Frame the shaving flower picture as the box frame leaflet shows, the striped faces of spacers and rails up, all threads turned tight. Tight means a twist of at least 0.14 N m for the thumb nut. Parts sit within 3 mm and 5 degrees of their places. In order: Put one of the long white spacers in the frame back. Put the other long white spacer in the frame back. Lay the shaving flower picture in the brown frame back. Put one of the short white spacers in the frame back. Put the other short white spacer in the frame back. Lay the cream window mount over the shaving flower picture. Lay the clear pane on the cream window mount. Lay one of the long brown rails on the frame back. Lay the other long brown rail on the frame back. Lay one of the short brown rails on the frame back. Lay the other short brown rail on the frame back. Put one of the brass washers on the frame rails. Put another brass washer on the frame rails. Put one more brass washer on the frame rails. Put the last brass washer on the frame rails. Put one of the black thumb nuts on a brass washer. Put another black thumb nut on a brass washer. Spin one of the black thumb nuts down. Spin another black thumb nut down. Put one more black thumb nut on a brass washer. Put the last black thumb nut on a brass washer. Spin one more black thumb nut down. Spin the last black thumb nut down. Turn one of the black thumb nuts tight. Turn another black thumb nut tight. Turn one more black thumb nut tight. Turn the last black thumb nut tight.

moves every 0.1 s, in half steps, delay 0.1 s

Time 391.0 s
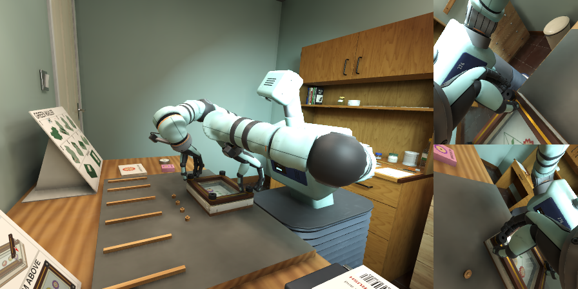C511 R481562415500600499547500588035t512516605i520562605m506563605e490508463 L526562394499600500414500450035t513485605i520437606m506438606e555527334

R503496506500392502500 L502498502500394500500
R501498504500392502500 L503498504500394500500
R501498504500394502500 L503496504500394498500
R501496504500396500500e495476531 L500496502500394498500
R503496504500396500500 L500498502500394500500
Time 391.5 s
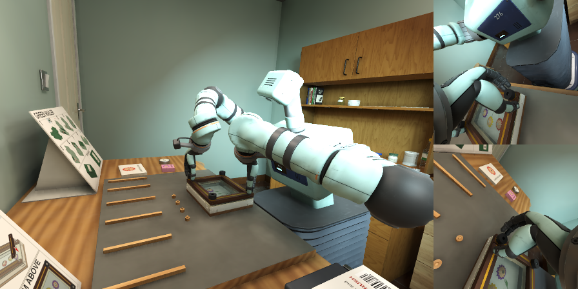C511 R481562415500600500449500586035t512516605i520562605m506563605e495497466 L526562393500600500498500400035t513485605i520437606m506438606e575534323

R503496504498420500500 L501498504500420500500
R502496502498464500500 L501496504502462500500
hold
R498498500500500500500 L500498502500500500500
R500498502 L502498502
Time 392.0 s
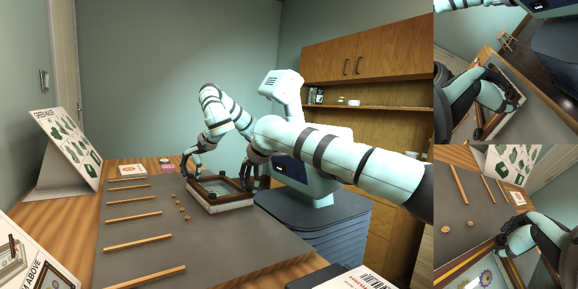C511 R481562415500600500421500561035t512516605i520562605m506563605e494494471 L526562393500600500534500406035t513485605i520437606m506438606e583532321

Rt501505500i500495500m500495500 Lt500494500i500507500m500506500
hold
Rt500505500i500495500m500495500 Lt499494500i500507500m500506500
Rt500505500i500495500m500495500 Lt499495500i500507500m500506500
Rt500504500i500495500m500495500 Lt500495500i500507500m500506500
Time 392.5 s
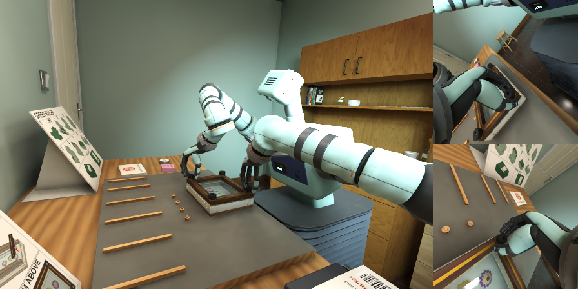C511 R481562415500600500421500561024t513521605i520557605m506557605e494494471 L526562394500600500534500406021t513478605i520445606m506444606e583532321

Rt500504500i500495500m500495500 Lt500495500i500502499m500501499
Rt500504500i500495500m500495500 Lt500495500
Rt500504500i500500499m500500499 Lt500499500i500505499m500503499
Rt500503499i500498499m500498499 Lt500495498i499508498m499506498
Rt501507498i499496499m500496498 Lt501491497i499511498m499509498
